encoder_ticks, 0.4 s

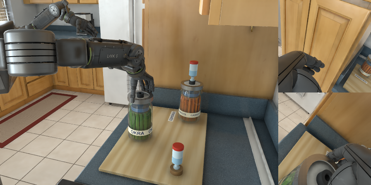R joints 109 57 -115 97 107 -44 -13, 559 -225 184, -1 -1 -100, 69 72 -1, 81, tips 14 -12 102, 17 91 103, 3 90 105, -11 86 102, -23 83 88. L joints 10 81 20 131 92 -64 85, 435 250 360, 19 -78 -60, -94 -32 13, 81, tips 13 10 103, 18 -89 104, 3 -89 105, -11 -90 102, -24 -88 86. Torso joints 814. Base. Camera 322 -952 509, 29 88 -38, 95 -31 0
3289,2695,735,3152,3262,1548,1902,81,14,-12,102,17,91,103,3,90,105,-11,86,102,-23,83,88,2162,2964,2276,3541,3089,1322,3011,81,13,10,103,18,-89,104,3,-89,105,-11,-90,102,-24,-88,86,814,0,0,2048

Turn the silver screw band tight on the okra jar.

3377,2653,633,3284,2830,1480,2724,75,12,-4,104,17,81,107,4,84,106,-10,82,103,-23,84,88,2164,2968,2274,3541,3091,1325,3013,81,13,10,103,18,-89,104,3,-89,105,-11,-90,102,-24,-88,86,813,0,0,2048
